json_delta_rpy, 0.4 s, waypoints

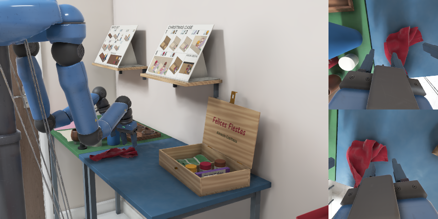R 499 42 82, 22 14 -97, 36 -93 -5, 50. L 496 206 101, 24 -10 -97, -38 -92 0, 50. Base. Camera -522 -1534 662, 61 77 -21, 78 -62 -1

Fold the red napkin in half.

{"right": {"position": {"x": 12.4, "y": 5.6, "z": -65.4}, "rotation": {"roll": 0.4, "pitch": -0.3, "yaw": 0.5}}, "left": {"position": {"x": -0.1, "y": -0.2, "z": 0.2}}}
